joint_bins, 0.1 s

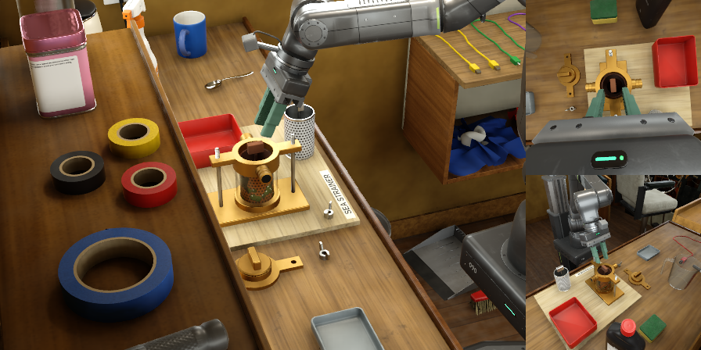R joints 23 20 76 8 60 -20, 544 -245 1090, 41 -4 -91, -10 -100 0, 32. Torso joints 396. Base. Camera 1020 999 1959, -28 -75 -59, -93 37 -3

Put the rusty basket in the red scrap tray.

128 129 129 128 126 128 74 128 128 128 128
